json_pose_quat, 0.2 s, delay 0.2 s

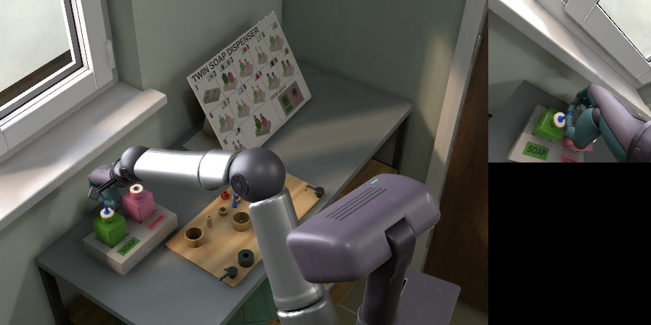R 682 -192 158, 8 -2 -100, 96 -26 9, 0, tips 17 35 106, 19 52 108, 6 45 63, -10 43 56, -22 42 50. Base. Camera -155 716 1354, 34 -66 -67, -89 -45 -1
{"arm": {"position": [0.682, -0.192, 0.158], "rotation": [0.034, 0.795, 0.606, 0.027], "gripper": 0.000, "thumb": [0.017, 0.035, 0.106], "index": [0.019, 0.052, 0.108], "middle": [0.006, 0.045, 0.063], "ring": [-0.010, 0.043, 0.056], "little": [-0.022, 0.042, 0.050]}, "base": [0.000, 0.000, 0.000]}

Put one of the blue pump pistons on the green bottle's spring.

{"arm": {"position": [0.682, -0.192, 0.151], "rotation": [0.051, 0.794, 0.606, 0.024], "thumb": [0.018, 0.038, 0.104], "index": [0.020, 0.046, 0.105], "ring": [-0.010, 0.043, 0.055], "little": [-0.021, 0.041, 0.051]}}
